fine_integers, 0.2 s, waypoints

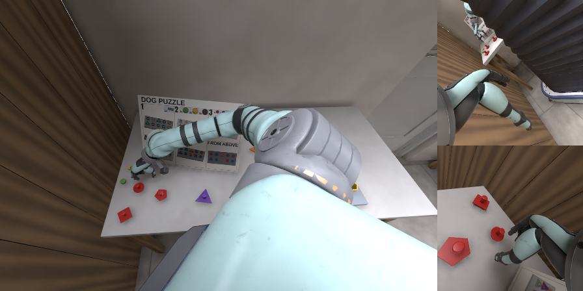R 456 -174 829, -1 1 -100, 68 73 0, 30, tips 13 10 105, 13 69 106, 5 36 62. L 68 330 814, 0 0 -100, -62 79 0, 81, tips 13 10 103, 18 -89 104, 3 -90 105. Base. Head -55 52. Camera 50 -62 1474, 33 -50 -80, -82 -57 3
45563,-17434,82860,-11457,-29148,-35,3010,1276,1001,10479,1263,6912,10561,485,3629,6185,6765,33021,81397,-10261,29679,-9,8060,1272,1033,10331,1781,-8904,10426,344,-8953,10525,0,0,0,-9585,9085

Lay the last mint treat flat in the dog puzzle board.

50118,-14638,82424,-11643,-29209,-75,2975,1291,1012,10502,1266,6929,10562,483,3630,6195,6787,33039,81382,-10258,29672,-21,8060,1268,1031,10331,1783,-8904,10426,344,-8953,10525,7,0,0,-9581,9084
